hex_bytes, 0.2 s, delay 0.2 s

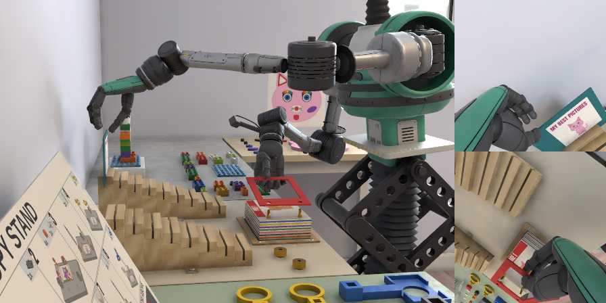R 98 287 1259, 3 13 -99, -17 98 12, 0, tips 15 39 124, 21 53 125, 4 51 124, -12 49 122, -28 50 109. L -278 159 1234, -30 95 -2, 95 30 5, 15, tips 15 -32 124, 21 -62 125, 4 -62 125, -13 -62 122, -28 -64 109. Base. Camera 391, 0 17 98, 100 -1 0

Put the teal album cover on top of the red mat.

7F383D8077DF7FC7F1FFF8008008008008008008008008008008008008008008007FB821882800800800E5B8007DA8008008208007FA82E8018008327FF7FF834800800800800
